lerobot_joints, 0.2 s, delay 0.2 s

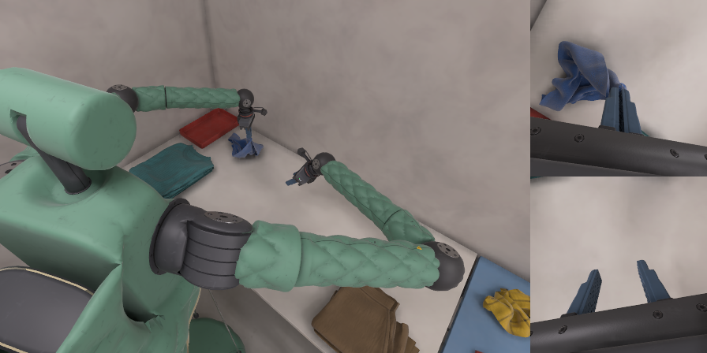R joints 47 67 -66 114 89 -48 -35, 687 -288 200, 20 58 -79, 94 -33 0, 51. L joints 81 19 -97 73 86 -75 -31, 910 -13 207, 1 -6 -100, -100 -7 -1, 2. Torso joints 862. Base. Camera -163 -420 1124, 65 20 -73, 29 -96 0
{"right_j1.pos": 46.9, "right_j2.pos": 66.9, "right_j3.pos": -65.8, "right_j4.pos": 113.6, "right_j5.pos": 89.5, "right_j6.pos": -48.4, "right_j7.pos": -35.1, "right_grip.pos": 46, "left_j1.pos": 81.0, "left_j2.pos": 19.1, "left_j3.pos": -96.5, "left_j4.pos": 73.3, "left_j5.pos": 85.6, "left_j6.pos": -74.7, "left_j7.pos": -31.2, "left_grip.pos": 2, "t1.pos": 862.0, "forward.pos": 0.0, "left.pos": 0.0, "turn_left.pos": 0.0}

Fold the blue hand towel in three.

{"right_j1.pos": 47.0, "right_j2.pos": 66.9, "right_j3.pos": -65.8, "right_j4.pos": 113.6, "right_j5.pos": 89.5, "right_j6.pos": -48.4, "right_j7.pos": -35.1, "right_grip.pos": 46, "left_j1.pos": 84.2, "left_j2.pos": 21.5, "left_j3.pos": -94.2, "left_j4.pos": 79.7, "left_j5.pos": 88.0, "left_j6.pos": -77.7, "left_j7.pos": -27.8, "left_grip.pos": 0, "t1.pos": 861.6, "forward.pos": 0.2, "left.pos": 0.1, "turn_left.pos": 0.0}
